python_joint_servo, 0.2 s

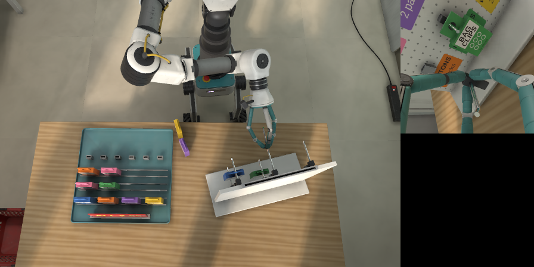R joints 102 18 -115 123 26 -84 -69, 641 94 127, 82 12 -56, -55 -10 -83, 9, tips 0 -9 198, 9 5 199, -12 7 199. Torso joints 268. Base. Camera 890 -166 1139, -30 3 -95, 10 100 0
arm.servo_j([1.775, 0.310, -2.002, 2.148, 0.448, -1.469, -1.200])
arm.gripper.move(0.009)
arm.move_thumb(0.000, -0.009, 0.198)
arm.move_index(0.009, 0.005, 0.199)
arm.move_middle(-0.012, 0.007, 0.199)
torso.move(0.268)
base.move(0.000, 0.000, 0.000)

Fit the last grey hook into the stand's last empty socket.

arm.servo_j([1.667, 0.210, -2.139, 1.995, -0.049, -1.595, -0.978])
arm.gripper.move(0.000)
arm.move_thumb(0.000, -0.002, 0.196)
arm.move_index(-0.011, 0.000, 0.192)
arm.move_middle(0.007, 0.000, 0.192)
